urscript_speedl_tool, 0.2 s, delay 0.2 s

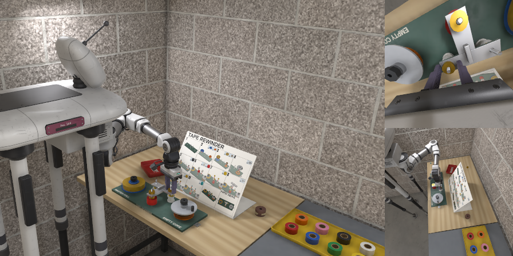R -69 916 1559, 0 100 0, -62 0 78, 38. Base. Camera 996, 1 36 93, 100 -3 0

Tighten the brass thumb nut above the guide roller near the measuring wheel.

speedl(in_tool([-0.001, 0.000, 0.002, -0.03, -0.01, -2.11]), a=5)
rq_move(167)
set_base([0.000, 0.000, 0.00])
